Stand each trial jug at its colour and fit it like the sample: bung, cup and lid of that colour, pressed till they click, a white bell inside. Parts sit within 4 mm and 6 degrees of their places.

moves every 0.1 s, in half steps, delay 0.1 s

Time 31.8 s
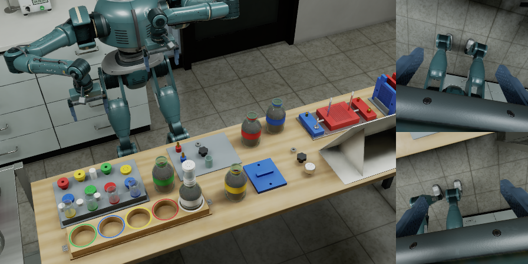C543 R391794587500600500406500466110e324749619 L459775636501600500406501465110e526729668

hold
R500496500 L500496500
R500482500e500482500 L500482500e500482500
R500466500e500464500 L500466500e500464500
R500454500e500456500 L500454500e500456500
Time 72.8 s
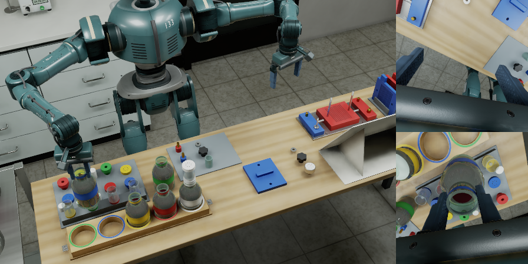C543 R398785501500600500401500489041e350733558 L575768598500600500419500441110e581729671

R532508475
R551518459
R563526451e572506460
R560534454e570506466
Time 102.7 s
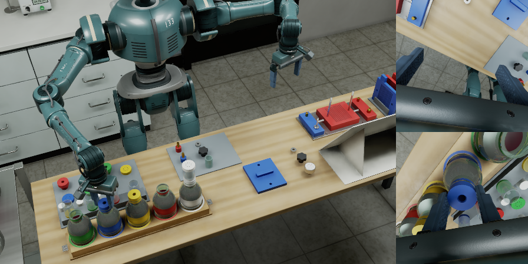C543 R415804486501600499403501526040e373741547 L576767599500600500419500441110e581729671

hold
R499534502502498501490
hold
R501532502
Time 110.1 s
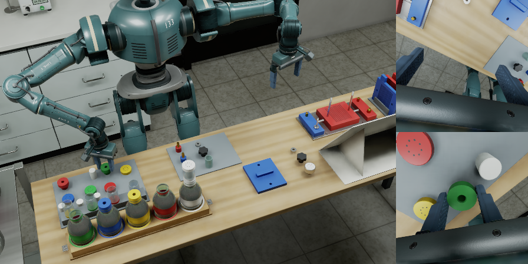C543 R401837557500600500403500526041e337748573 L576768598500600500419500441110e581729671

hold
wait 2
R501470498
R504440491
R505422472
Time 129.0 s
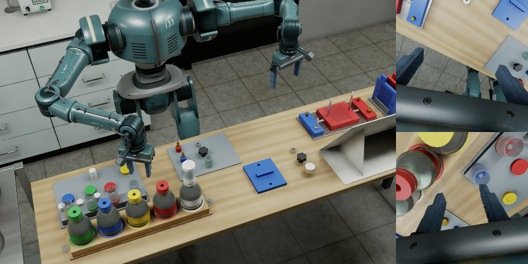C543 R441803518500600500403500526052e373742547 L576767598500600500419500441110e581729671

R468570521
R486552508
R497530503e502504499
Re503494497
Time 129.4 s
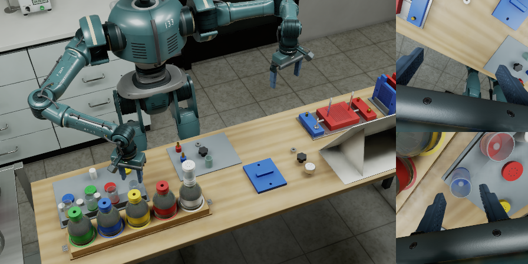C543 R433817523500600500403500526052e366748551 L576767598500600500419500441110e581729671

hold
hold
R501520498
R503538495499500498500
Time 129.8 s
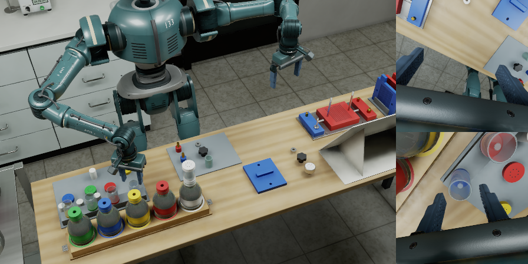C543 R433819524499600500403499526052e366747551 L576767598500600500419500441110e581729671

R503542497
R502536499
R500530500500500500500
R500524500
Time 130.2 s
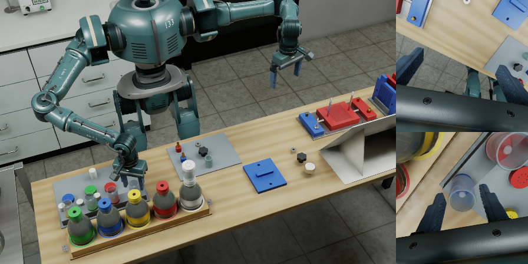C543 R433827523500600500403500526052e368752551 L576768598500600500419500441110e581729671

R500514500
R500504500
hold
R500500500500500500476
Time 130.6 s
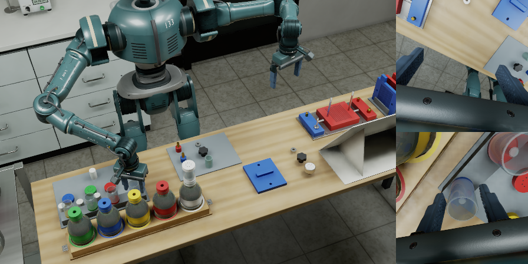C543 R433830523500600500403500526052e368752551 L576768598500600500419500441110e581729671

R500500500
hold
hold
hold
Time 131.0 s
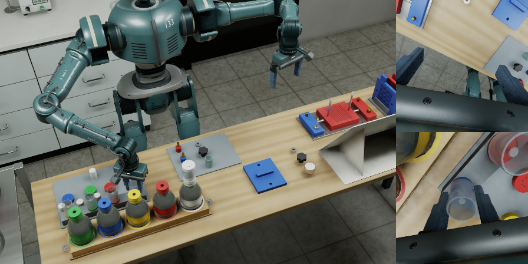C543 R433830523500600500403500526037e368752551 L576768598500600500419500441110e581729671

hold
R500472500
R499442498
R495418491
R491408482
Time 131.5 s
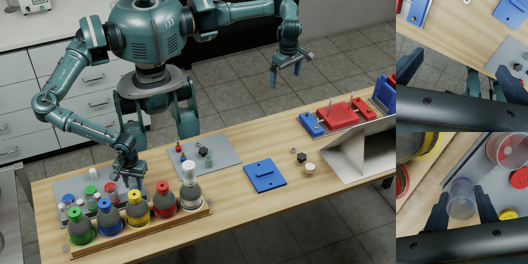C543 R433822523500600500403500526037e366748551 L576768598500600500419500441110e581729671

R483406467
R477412452e495456495
R472418441
R470424438
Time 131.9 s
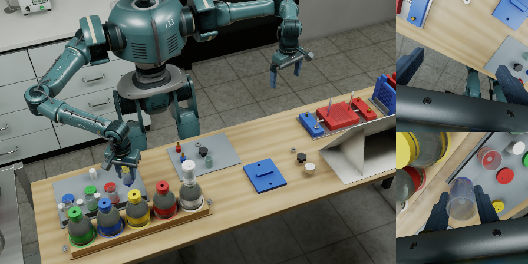C543 R430804516500600500403500526037e364742550 L576768598500600500419500441110e581729671

R467432432
R463440425
R462458421
R462476423
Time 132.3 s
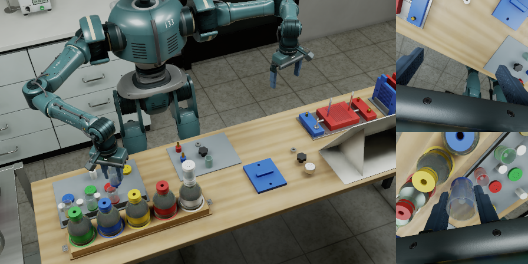C543 R423789501501600501403500526037e366735549 L576768598500600500419500441110e581729671

R469494438
R477504454
R489506476
hold
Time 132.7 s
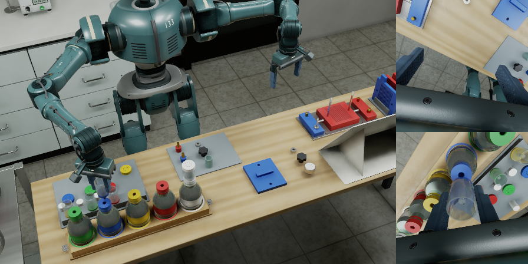C543 R415786487501600501403500526037e371734547 L576768598500600500419500441110e581729671

R500500500
hold
R500502500
R502512499
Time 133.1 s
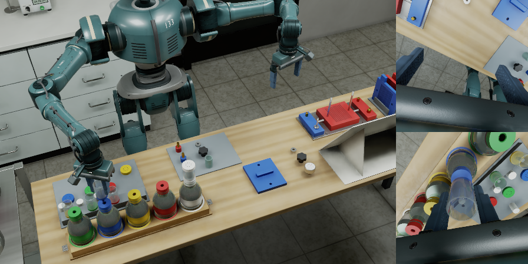C543 R415786487500600500403500526037e371734547 L576768598500600500419500441110e581729671

R502526499
R502534499
R500536500
R500534500e499508502
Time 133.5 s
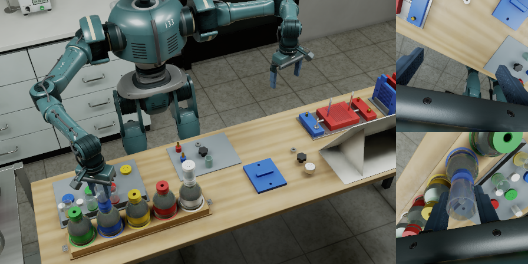C543 R416793487500600500403500526037e372737547 L576768598500600500419500441110e581729671

R500534500
R500534500
R500542500
R500546500
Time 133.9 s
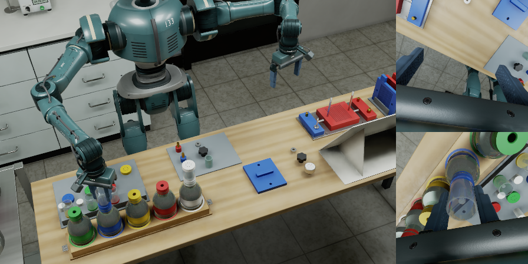C543 R416795487500600499403501526037e372738547 L576767599500600500419500441110e581729671

hold
hold
R499530498
R499516498
R499504498
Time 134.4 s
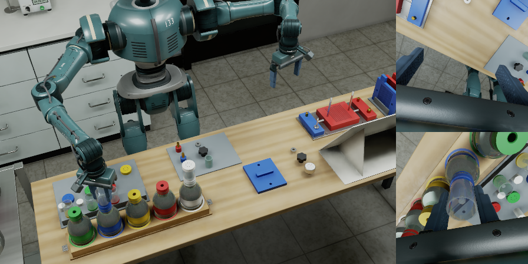C543 R416795487500600500403500526037e372738547 L576768599500600500419500441110e581729671

R500496500
R500494500
hold
hold
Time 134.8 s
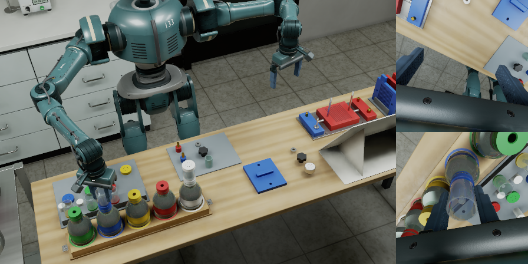C543 R415795487500600500403500526037e372738547 L576767598500600500419500441110e581729671

hold
R500500500
hold
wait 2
R500500500500500500510
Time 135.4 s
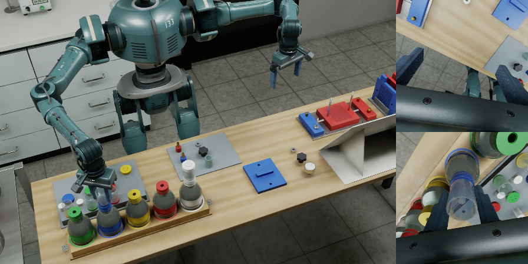C543 R415795487500600500403500526037e372738547 L576767598500600500419500441110e581729671

R500500500500500500508
hold
hold
R500488500500500500506
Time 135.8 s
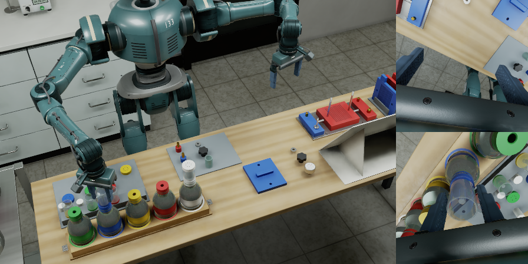C543 R415795487500600500403500526045e372738547 L576768598500600500419500441110e581729671

R498460501
R497438503500500500505
R491440513
R479458529
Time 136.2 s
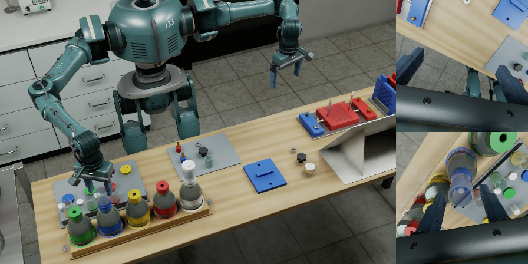C543 R415786487500600500403501526052e371735547 L576768598500600500419500441110e581729671

R457482553
R445512571
R443546572e419510545
R450574559
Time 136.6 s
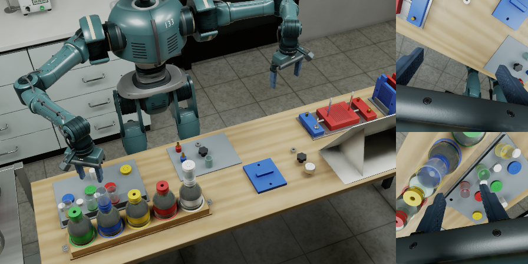C543 R404786501500600499403501526052e354734556 L575768598500600500419500441110e581729671

R460594544
R471600531
R475602523
R480594518
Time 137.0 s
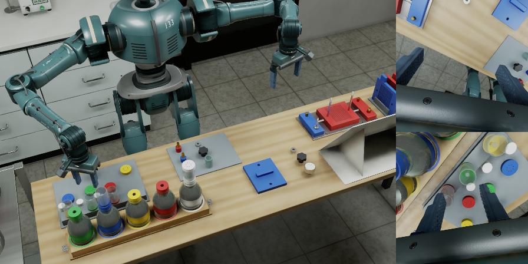C543 R398804508500600500403500526052e347739561 L576767598500600500419500441110e581729671

R487572512
R493546506
R499522502
hold
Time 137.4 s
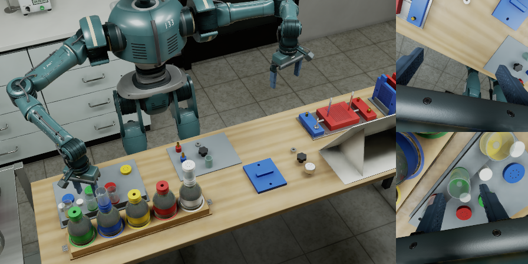C543 R395818511500600500403500526052e346744563 L576768598500600500419500441110e581729671

hold
hold
hold
R501498498
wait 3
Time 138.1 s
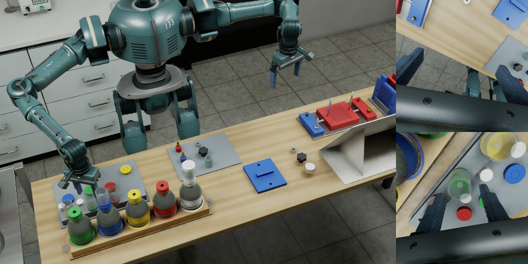C543 R395818510500600500403500526052e346744563 L576768598500600500419500441110e581729671

R503518497
R504536493
R503542495
R501538498
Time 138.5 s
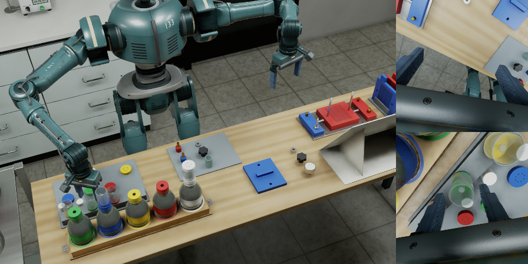C543 R396824509500600500403500526052e348747562 L576768598500600500419500441110e581729671

R500532500e509506495
R500526500
R500514500
hold
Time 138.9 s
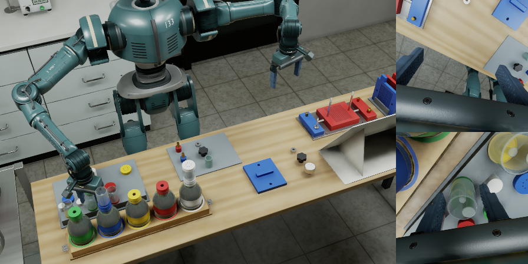C543 R396830509500600500403500526052e349748561 L576768598500600500419500441110e581729671

hold
R500500500500500500475
R500500500
hold
hold
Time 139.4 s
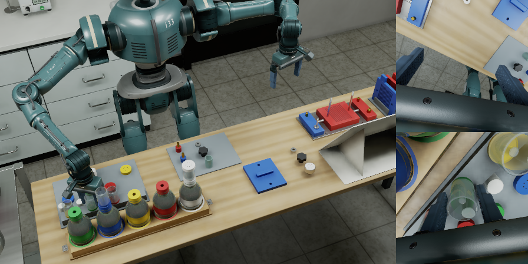C543 R396830509500600500403500526039e349748561 L576768598500600500419500441110e581729671

hold
hold
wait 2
R500468500
R499434498
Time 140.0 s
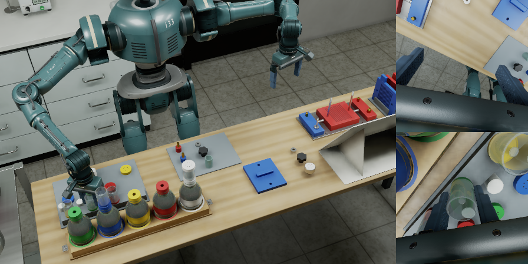C543 R396829509500600500403500526037e349748561 L576768598500600500419500441110e581729671

R497408490
R497396482
R496394470
R493396460501500502500e511464487
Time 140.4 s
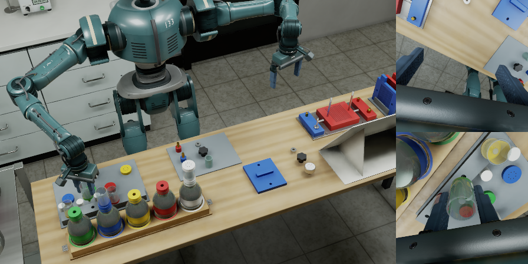C543 R395806505500600500403500526037e347741561 L576768598500600500419500441110e581729671

R493402446e525462477
R494412433e539470469
R492436417
R492460409
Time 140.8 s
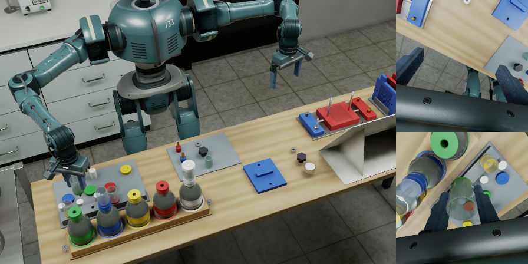C543 R394788494500600500403500526037e352735557 L576768598500600500419500441110e581729671

R493484423
R495500443
R496506470
hold
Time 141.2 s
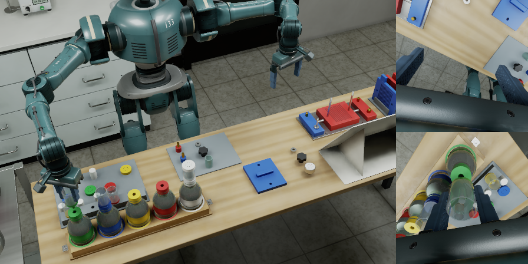C543 R392785479500600500403500526037e367734549 L576768598500600500419500441110e581729671

hold
hold
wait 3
R500502500
hold
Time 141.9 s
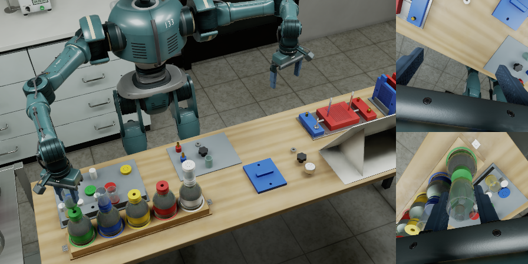C543 R392786479500600500403500526037e367734549 L576768598500600500419500441110e581729671

hold
hold
R500512500
R502526499
